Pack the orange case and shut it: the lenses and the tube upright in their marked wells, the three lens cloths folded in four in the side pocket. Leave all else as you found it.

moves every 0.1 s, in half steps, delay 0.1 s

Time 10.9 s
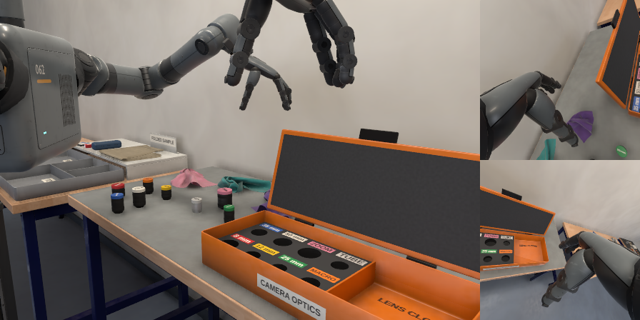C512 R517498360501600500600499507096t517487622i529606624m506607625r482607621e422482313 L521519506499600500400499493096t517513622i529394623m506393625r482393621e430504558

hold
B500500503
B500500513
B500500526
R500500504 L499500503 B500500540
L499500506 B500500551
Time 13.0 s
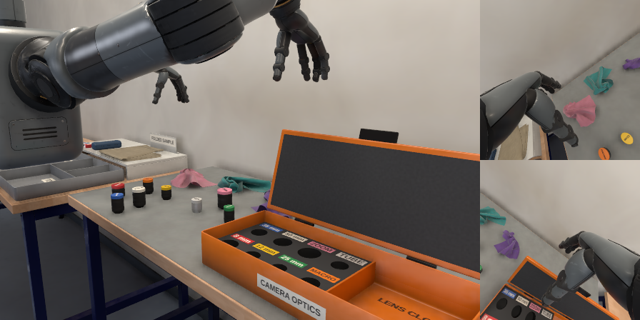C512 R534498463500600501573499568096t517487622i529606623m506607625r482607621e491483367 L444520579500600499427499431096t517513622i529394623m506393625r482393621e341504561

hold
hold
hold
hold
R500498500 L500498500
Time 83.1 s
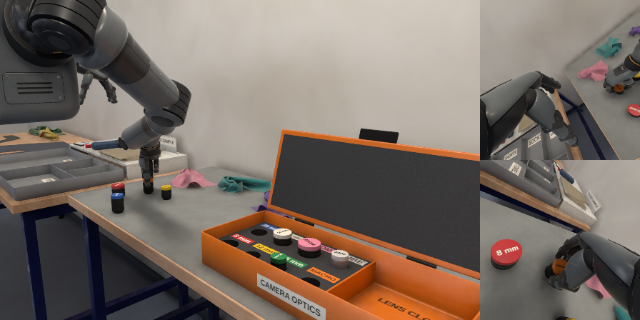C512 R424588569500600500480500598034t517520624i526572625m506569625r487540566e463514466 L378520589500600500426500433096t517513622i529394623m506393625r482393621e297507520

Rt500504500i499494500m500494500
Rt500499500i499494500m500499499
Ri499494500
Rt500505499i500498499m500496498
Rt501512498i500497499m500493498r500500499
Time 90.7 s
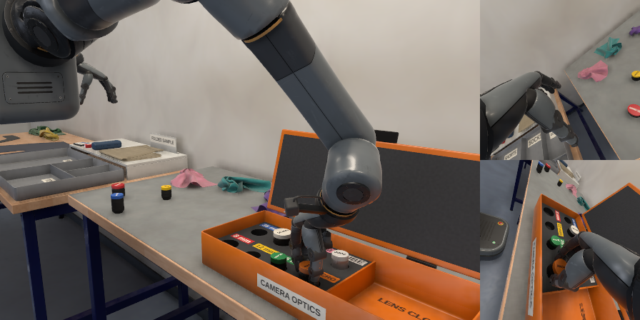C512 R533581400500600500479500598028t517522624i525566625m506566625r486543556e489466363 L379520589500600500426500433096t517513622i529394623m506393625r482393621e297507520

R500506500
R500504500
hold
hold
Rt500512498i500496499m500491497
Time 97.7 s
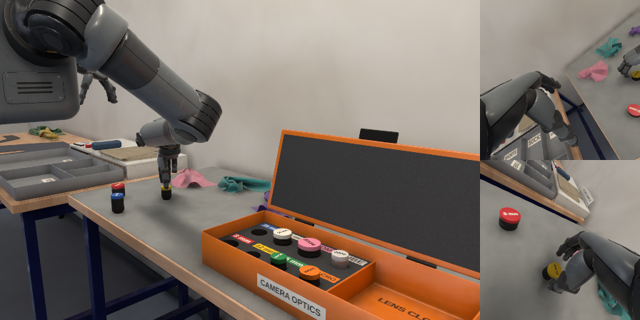C512 R443585552500600500479500598053t517512624i527582625m506582625r487541567e480520446 L379520589500600500426500433096t517513622i529394623m506393625r482393621e297507520

R497526499
R500520500
hold
hold
hold
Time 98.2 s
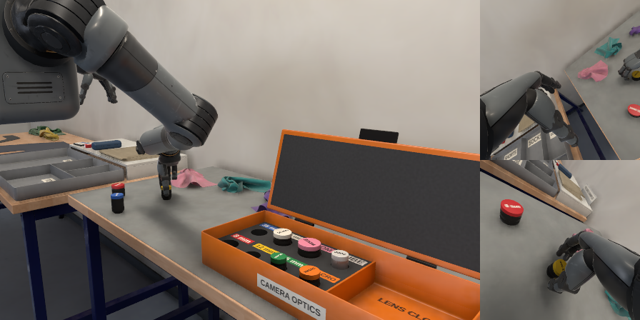C512 R443589552500600500479500598053t517512624i527582625m506582625r487541567e478522446 L379520589500600500426500433096t517513622i529394623m506393625r482393621e297507520

Rt500505500i500495500m500495500
hold
Ri500495500m500495500
Rt500504500i500495500m500494500
Rt500504500i499495500m500494500
Rt500504500i499495500m500494500
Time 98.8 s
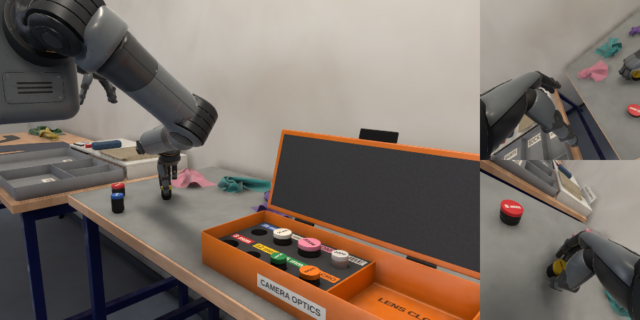C512 R443589552500600500479500598041t517517624i526575625m506574625r487541567e478522446 L379520589500600500426500433096t517513622i529394623m506393625r482393621e297507520

Rt500505500i499494500m500494500
Rt500505500i499494500m500494500
Rt500505500i499494500m500494500
Rt500501500i499494500m500499500
Rt500502499i500499499m500498499
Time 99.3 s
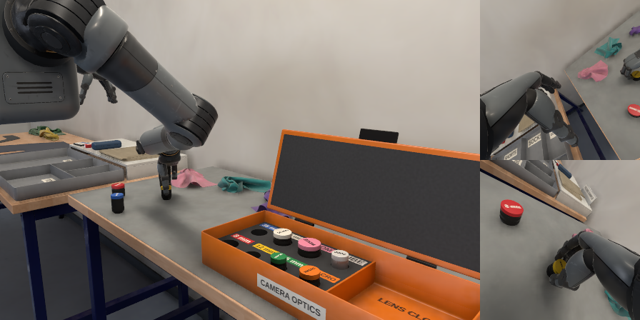C512 R443589552500600500479500598028t517522624i525567625m506567625r487541567e478522446 L379520589500600500426500433096t517513622i529394623m506393625r482393621e297507520

Rt501508498i500498499m500496498r500500499
Rt501513498i500496499m500494498r500500497
Rt501512498
Rr500500497
Rr500500497
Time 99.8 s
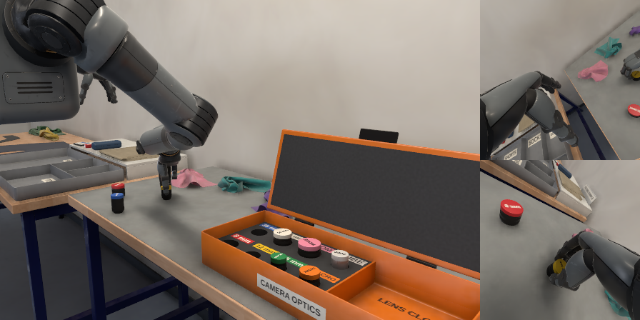C512 R443589552500600500479500598027t517523624i525566625m506567625r487541564e478522446 L379520589500600500426500433096t517513622i529394623m506393625r482393621e297507520

hold
Rr500500497
hold
R499494498r500500497
R499482498
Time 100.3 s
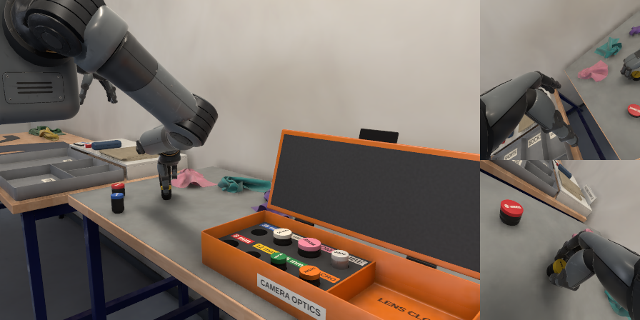C512 R443589552500600500479500598027t517523624i525566625m506567625r487541559e478522446 L379520589500600500426500433096t517513622i529394623m506393625r482393621e297507520

R500464500
R500448500t500510498i500495498r500501498
R504432495
R509420487t501512497i500494498m500493497r500501499
R521426470t501514497r500502499
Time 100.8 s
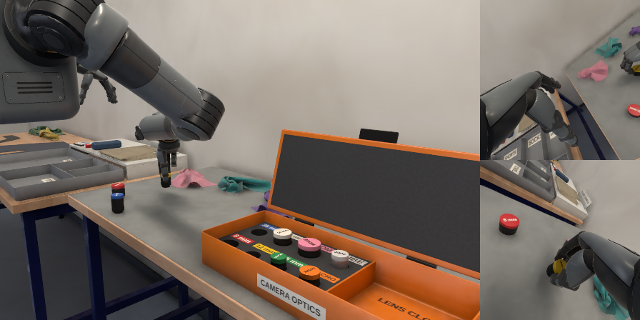C512 R443574551500600501479500598026t516523624i525566624m506567625r487542557e484517445 L378520589500600500426500433096t517513622i529394623m506393625r482393621e297507520

R536448448e548474453
R547472429m500493498r500501500
R552490422i500494499
R552498422498500501500
R552500422
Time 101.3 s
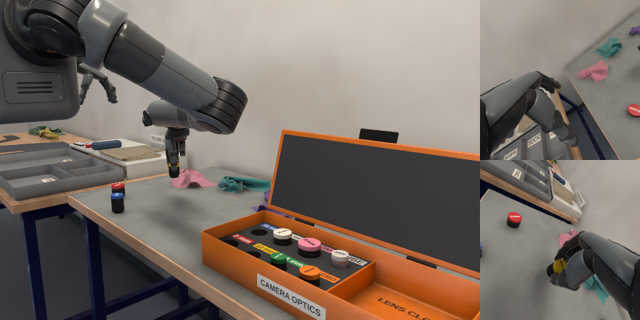C512 R455566534500600501479499598026t516524624i525566625m506567625r486543556e495513427 L379520588500600500426500433096t517513622i529394623m506393625r482393621e297507520

R552500422
R552500422
R550500423
R552500422
R555500422e513452420
